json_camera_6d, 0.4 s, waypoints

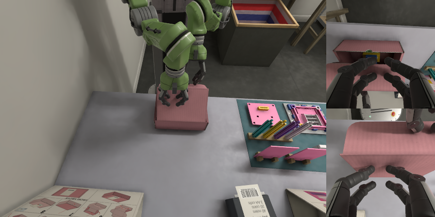R 39 -34 619, 1 54 84, 100 2 -3, 21, tips 19 -18 147, 18 18 146, -18 18 147, -18 -18 147. L 121 -122 682, -1 84 55, 100 4 -4, 14, tips 18 15 147, 18 -15 146, -18 -15 146, -18 15 146. Base. Camera 661, -1 -55 -84
{"right": {"position": [0.039, -0.034, 0.619], "rotation": [0.029, -0.838, 0.544, 0.999, 0.017, -0.028], "gripper": 0.021, "thumb": [0.019, -0.018, 0.147], "index": [0.018, 0.018, 0.146], "middle": [-0.018, 0.018, 0.147], "ring": [-0.018, -0.018, 0.147]}, "left": {"position": [0.121, -0.122, 0.682], "rotation": [0.053, -0.545, 0.836, 0.999, 0.037, -0.039], "gripper": 0.014, "thumb": [0.018, 0.015, 0.147], "index": [0.018, -0.015, 0.146], "middle": [-0.018, -0.015, 0.146], "ring": [-0.018, 0.015, 0.146]}, "base": [0.000, 0.000, 0.000]}

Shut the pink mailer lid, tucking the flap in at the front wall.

{"right": {"position": [0.039, -0.040, 0.631], "rotation": [0.056, -0.838, 0.543, 0.998, 0.039, -0.042], "gripper": 0.020, "thumb": [0.019, -0.018, 0.147], "index": [0.018, 0.017, 0.146], "middle": [-0.018, 0.018, 0.147], "ring": [-0.018, -0.018, 0.147]}, "left": {"position": [0.121, -0.102, 0.709], "rotation": [0.053, -0.545, 0.837, 0.999, 0.037, -0.039], "gripper": 0.014, "thumb": [0.018, 0.015, 0.147], "index": [0.018, -0.015, 0.146], "middle": [-0.018, -0.015, 0.146], "ring": [-0.018, 0.016, 0.147]}, "base": [0.000, 0.000, 0.000]}
